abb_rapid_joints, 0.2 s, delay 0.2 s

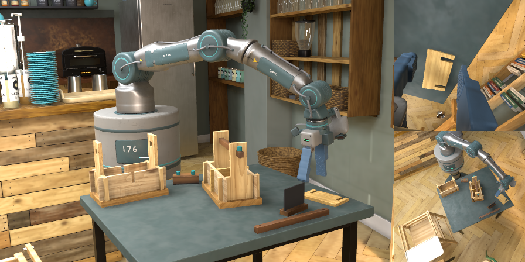R joints -50 73 46 9 59 7, 495 599 66, -8 11 -99, -62 78 13, 80. Torso joints 259. Base. Camera 1854 153 481, -98 5 -19, 6 100 -3
MoveAbsJ [-49.8,73.4,45.9,8.7,59.2,6.9], vmax, fine, tool0;
g_MoveTo 80.1;
Set_torso [259.0];
Set_base [0.0,0.0,0.0];

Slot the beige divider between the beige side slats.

MoveAbsJ [-49.7,73.7,45.6,8.7,59.1,7.3], vmax, fine, tool0;
